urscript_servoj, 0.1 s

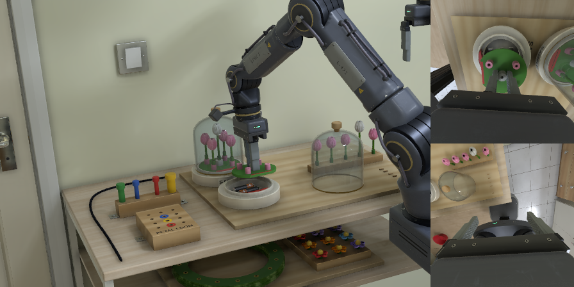R joints 92 -44 99 81 24 93 10, 377 -6 342, 0 0 -100, 0 -100 0, 110. L joints 15 32 -15 84 -12 61 73, 457 432 96, -8 -3 -100, 99 7 -9, 19. Torso joints 538. Base. Camera -1097 894 673, 93 -22 -30, -25 -97 -7
servoj([1.6071, -0.7719, 1.7365, 1.4204, 0.4137, 1.6282, 0.1785]) # right
rq_move(0) # right
servoj([0.2607, 0.5556, -0.2616, 1.4691, -0.2159, 1.0656, 1.2785]) # left
rq_move(211) # left
set_torso([0.538])
set_base([0.000, 0.000, 0.0000])

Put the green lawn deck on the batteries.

servoj([0.2911, 0.5567, -0.2859, 1.4727, -0.1986, 1.0504, 1.3076]) # left
rq_move(255) # left
